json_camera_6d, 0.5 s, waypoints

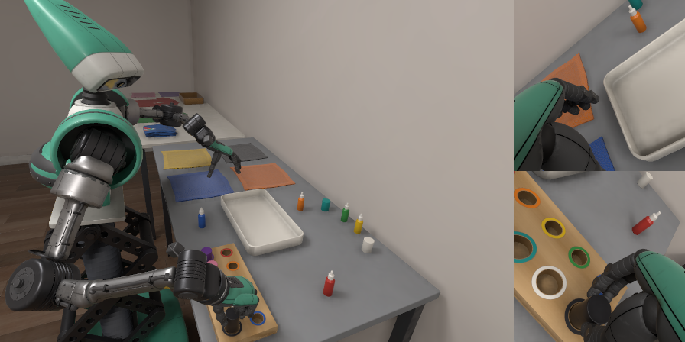R -53 320 633, -6 91 42, 76 -23 60, 25, tips 15 25 125, 24 64 126, 6 65 125, -10 43 56, -22 42 51. L -126 6 1103, -5 90 43, -90 14 -40, 96, tips 15 12 123, 21 -106 124, 4 -106 125, -13 -107 122, -28 -104 102. Base. Camera 1446, 5 -90 -43
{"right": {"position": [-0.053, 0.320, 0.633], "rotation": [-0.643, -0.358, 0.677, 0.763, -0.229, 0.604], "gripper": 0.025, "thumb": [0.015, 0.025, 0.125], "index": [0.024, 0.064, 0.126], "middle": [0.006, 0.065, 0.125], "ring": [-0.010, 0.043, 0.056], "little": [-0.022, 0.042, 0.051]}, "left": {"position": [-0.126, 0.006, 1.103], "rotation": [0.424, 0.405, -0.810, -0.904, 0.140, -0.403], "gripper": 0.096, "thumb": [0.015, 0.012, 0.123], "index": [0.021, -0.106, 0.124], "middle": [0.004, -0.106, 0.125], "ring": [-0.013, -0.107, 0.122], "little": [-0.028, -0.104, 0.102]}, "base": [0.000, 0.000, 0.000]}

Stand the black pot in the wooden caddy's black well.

{"right": {"position": [-0.053, 0.334, 0.640], "rotation": [-0.643, -0.358, 0.677, 0.763, -0.235, 0.601], "gripper": 0.010, "thumb": [0.017, 0.041, 0.121], "index": [0.023, 0.054, 0.123], "middle": [0.005, 0.059, 0.123], "ring": [-0.010, 0.042, 0.056], "little": [-0.021, 0.041, 0.051]}, "left": {"position": [-0.126, 0.006, 1.103], "rotation": [0.424, 0.405, -0.810, -0.904, 0.141, -0.403], "gripper": 0.096, "thumb": [0.015, 0.012, 0.123], "index": [0.021, -0.106, 0.124], "middle": [0.004, -0.106, 0.125], "ring": [-0.013, -0.107, 0.122], "little": [-0.028, -0.104, 0.102]}, "base": [0.000, 0.000, 0.000]}
